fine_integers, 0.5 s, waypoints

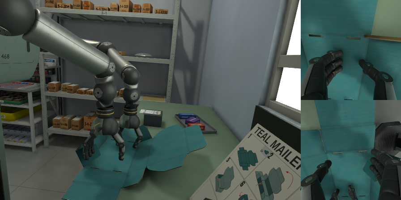R 543 -117 860, 2 -1 -100, -100 2 -2, 100, tips 0 -60 145, 23 58 147, 0 58 147, -23 57 146. L 593 60 820, -1 0 -100, 100 -3 -1, 40, tips 0 30 144, 23 -28 146, 0 -28 146, -23 -28 146. Base. Camera 738 -709 1218, -8 97 -23, 99 9 7
54281,-11678,86049,-21953,22349,-304,9983,0,-5963,14473,2303,5818,14659,0,5789,14675,-2303,5691,14628,59263,6030,82012,-22487,-21897,94,3982,0,2953,14428,2303,-2799,14625,0,-2798,14619,-2303,-2797,14627,0,0,0

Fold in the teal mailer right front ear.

54053,-11177,86097,-21927,22523,-171,10059,0,-6004,14465,2303,5858,14652,0,5829,14669,-2303,5780,14672,59171,6102,80925,-22561,-21909,87,4591,0,3360,14632,2303,-2942,14765,0,-2926,14716,-2303,-2887,14702,10,3,0
